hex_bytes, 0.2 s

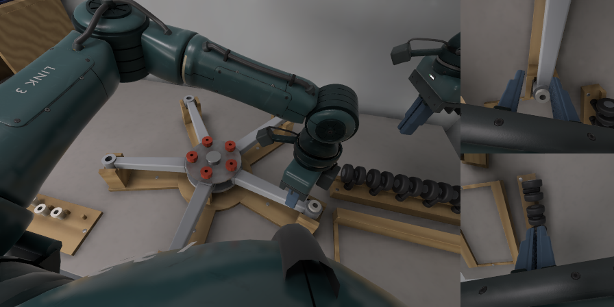R 361 296 329, -2 100 -2, 17 2 99, 3. L 136 390 228, 1 100 1, 62 -1 78, 36. Base. Head 15 49. Camera 531, 0 76 66, 100 0 0

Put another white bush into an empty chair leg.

800800800800800800F0EA536F17F280E7F26B1ABD800800800800800
